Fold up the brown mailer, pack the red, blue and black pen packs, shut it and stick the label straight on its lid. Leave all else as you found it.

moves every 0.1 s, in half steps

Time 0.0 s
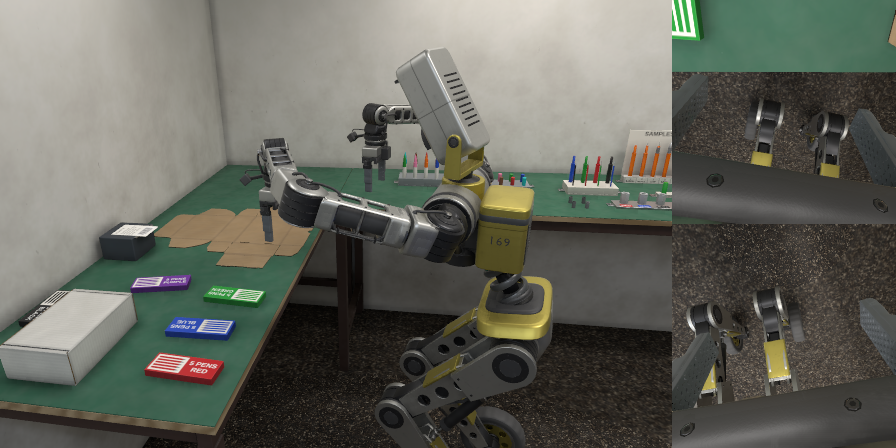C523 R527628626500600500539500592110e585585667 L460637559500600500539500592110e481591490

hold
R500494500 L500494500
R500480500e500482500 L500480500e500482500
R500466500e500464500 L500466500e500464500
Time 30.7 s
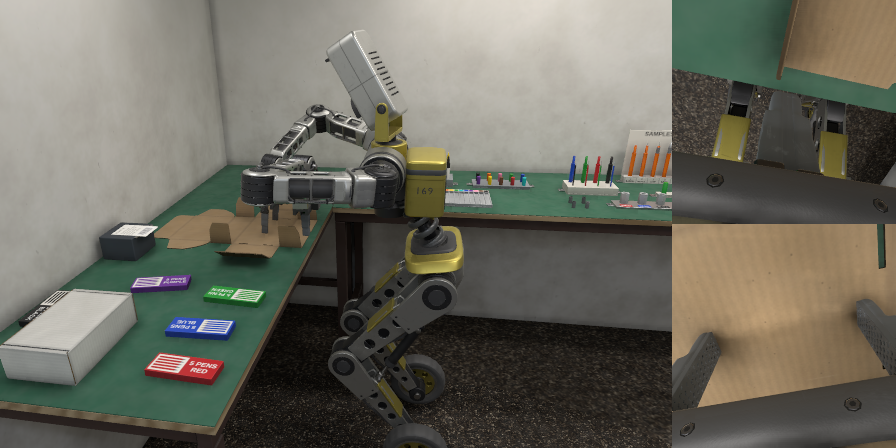C523 R439670650490599502519500598106e482590706 L473660607500600500519500598000e451598539

R500522500
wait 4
L497500501
hold
L497500501
hold
L497500501
L496500500
L488500493
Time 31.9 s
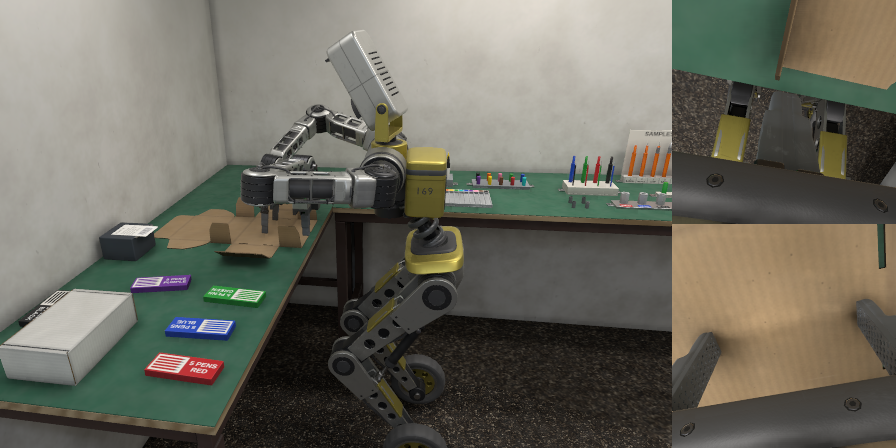C523 R439670650490599502519500598106e482591706 L473660608500600500519500598000e451598539

L477500489
L473486493
L471472502
L462466509
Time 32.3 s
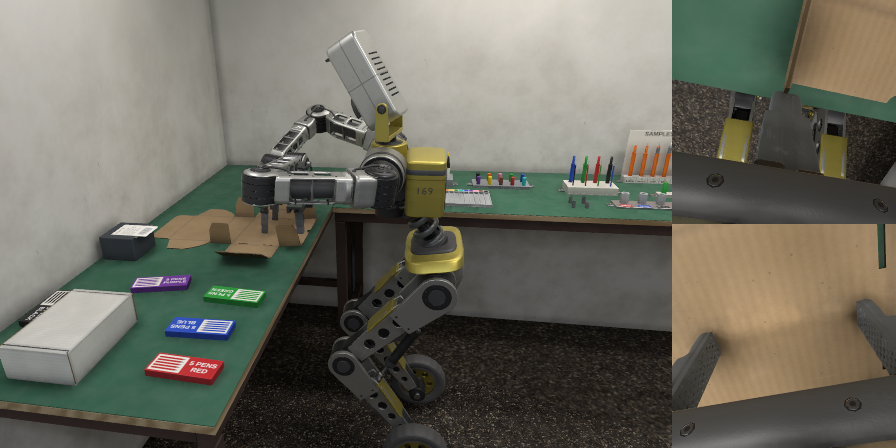C523 R439670650489599502519500598106e481591706 L468657606500600500519500598000e452597536

R502522501 L451468510
L439474512
L432482514
L428494514
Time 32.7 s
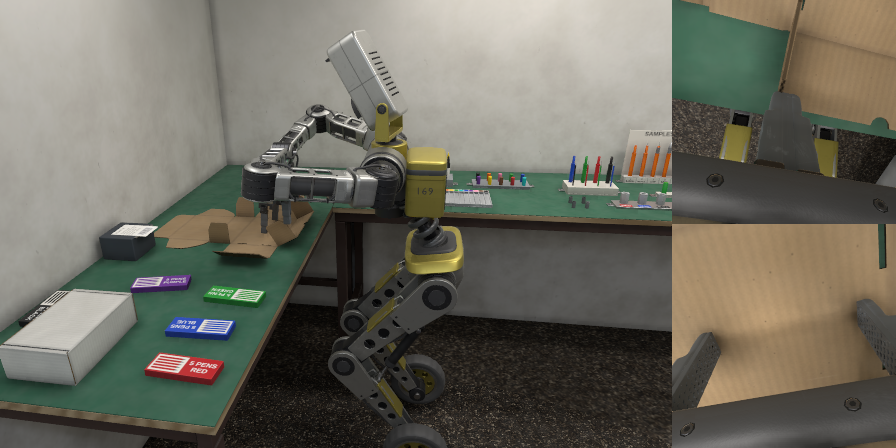C523 R439670650489599502519500598106e481591706 L457650609500600500519500598000e452595537

L428508514
L435520513e495506517
L446528511
L462532509
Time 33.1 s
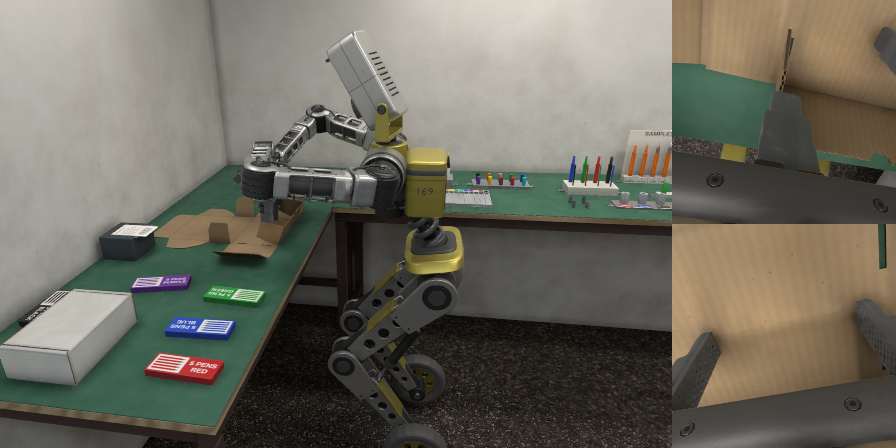C523 R439670650489599502519500598106e481591706 L444651612500600501518500598000e451595540

L476530506
L490526503
L498514499
L497480497498500499500
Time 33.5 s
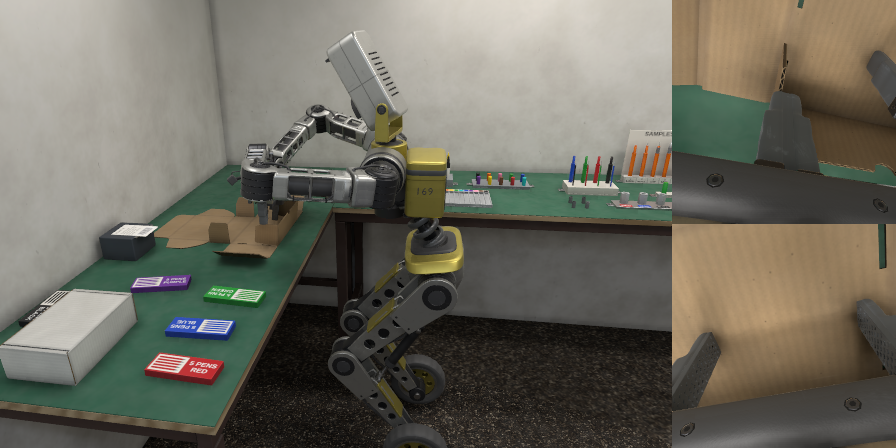C523 R439670650489599502519500598106e481591706 L440652613499600501519499598000e451596541

L484446496500500506500
L442450505502500516500
L404482513504500523500
L387502519505500526500
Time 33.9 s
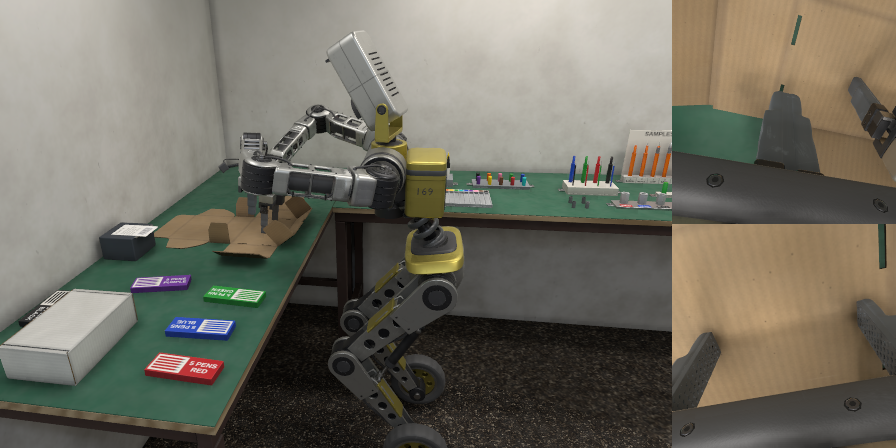C523 R439670650489599502519500598106e481591706 L429644613489599502518500598000e452592542

L384506520505500526500
L382506520504500527500
L382508520504500527500
L387512519504500527500
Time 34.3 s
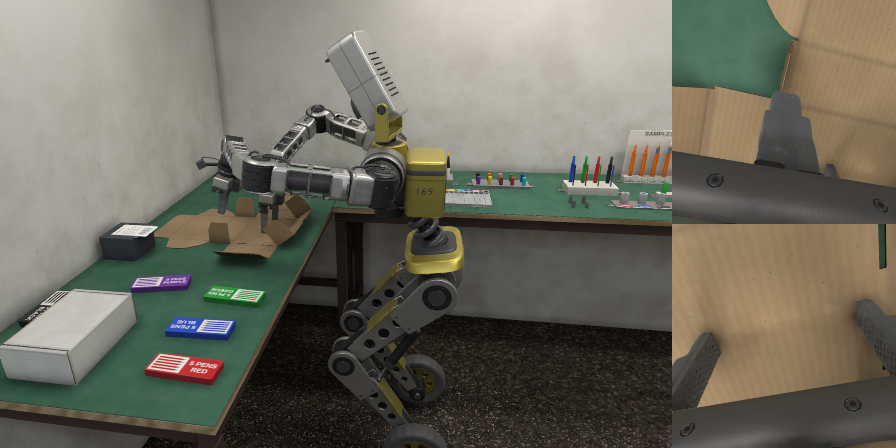C523 R439670650489599502519500598106e481591706 L404645618470595505518500598000e450594550

L393522520505500526500
L423554515504500512500
L460586508501500498500
L495582502497500490500
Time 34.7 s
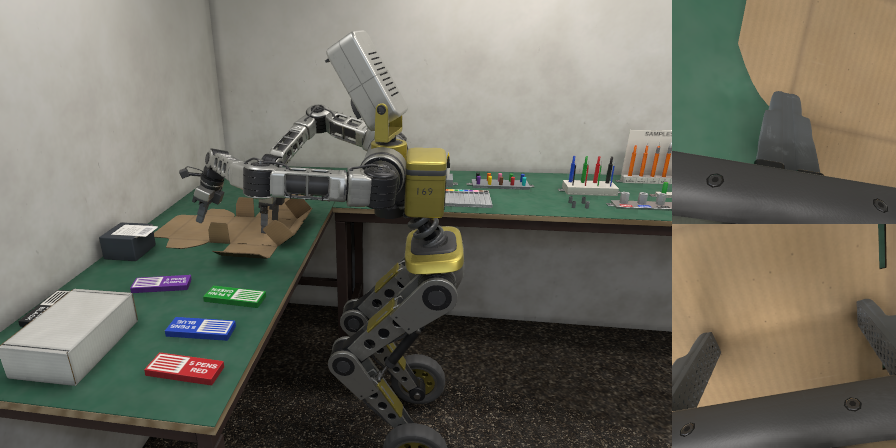C523 R439670650489599502519500598106e481591706 L388655621462592507518500598000e449602558

L515556500497500486500
L513528499
L504512500
hold
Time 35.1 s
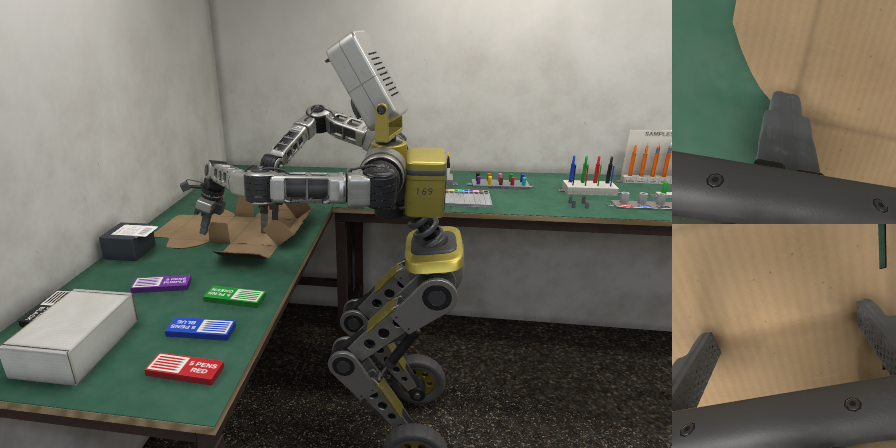C523 R439670650489599502519500598106e481591706 L390663621468594506518500598000e449605559

hold
hold
hold
L499504502
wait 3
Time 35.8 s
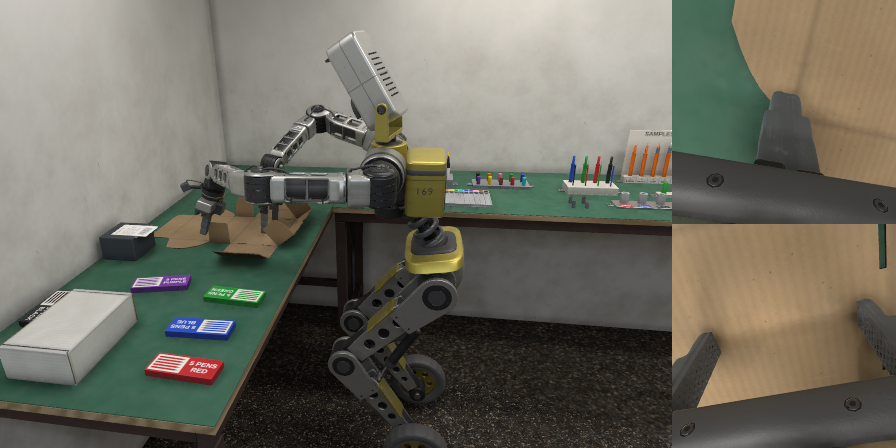C523 R439670650489599502519500598106e481591706 L390663621468594506518500598000e449605559

L506504500499502493500
L516500502498504488500
L519486501498504488500
L524472499498502488500
